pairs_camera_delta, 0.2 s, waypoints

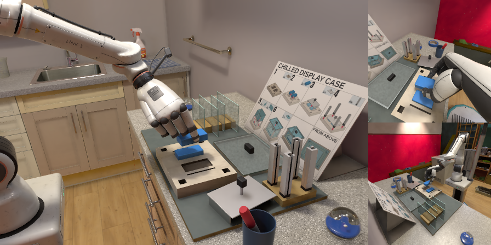R 19 32 838, 47 71 53, 37 38 -84, 20, tips 22 38 176, 22 95 178, 9 64 90, -14 60 80, -31 59 72. Base. Camera 1430, -6 -91 -42

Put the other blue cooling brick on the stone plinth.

position x=+11 y=+33 z=-18 rotation rx=-0.6 ry=+2.2 rz=+0.8 grip=-15 thumb thumb_x=+3 thumb_y=+35 thumb_z=-11 index index_x=+5 index_y=-34 index_z=-11 middle middle_x=+0 middle_y=+1 middle_z=-1 ring ring_x=-1 ring_y=+1 ring_z=+0 little little_x=+1 little_y=+0 little_z=+0 | base forward=+0 left=+0 turn_left=+0.0
